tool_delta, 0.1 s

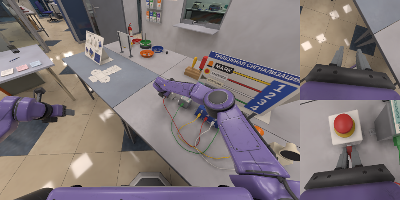R 133 583 560, 33 87 36, 74 0 -68, 15. L -436 442 294, -8 86 50, 99 0 15, 40. Base. Head 0 49. Camera 1456, 0 75 66, 100 0 0

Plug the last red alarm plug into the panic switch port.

R511501507499502501485 L501501500500500500500 B500500500 E500500
